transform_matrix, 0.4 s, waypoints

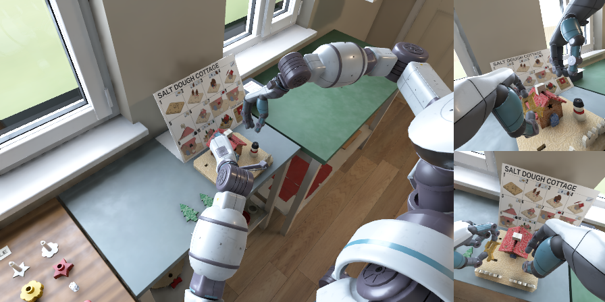R 656 -117 194, -24 30 -92, 96 -8 -28, 21, tips 21 37 153, 30 78 154, 6 79 155. L 668 12 132, 30 -45 -84, -89 19 -42, 23, tips 25 -28 134, 25 -87 135, 9 -55 79. Base. Camera 226 533 926, 42 -50 -75, -72 -69 6
right matrix: 0.157 0.957 -0.243 0.656 0.950 -0.078 0.303 -0.117 0.271 -0.279 -0.921 0.194; gripper: 0.021; thumb: 0.021 0.037 0.153; index: 0.030 0.078 0.154; middle: 0.006 0.079 0.155
left matrix: -0.346 -0.889 0.299 0.668 -0.872 0.187 -0.452 0.012 0.346 -0.417 -0.841 0.132; gripper: 0.023; thumb: 0.025 -0.028 0.134; index: 0.025 -0.087 0.135; middle: 0.009 -0.055 0.079
base: 0.000 0.000 0.000

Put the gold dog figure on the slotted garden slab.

right matrix: 0.464 0.847 -0.259 0.690 0.835 -0.320 0.448 0.022 0.297 -0.424 -0.856 0.183; index: 0.030 0.079 0.154; middle: 0.005 0.078 0.154
left matrix: -0.112 -0.846 0.521 0.690 -0.819 -0.218 -0.530 0.157 0.562 -0.486 -0.669 0.101; gripper: 0.008; thumb: 0.025 -0.032 0.132; index: 0.026 -0.080 0.133
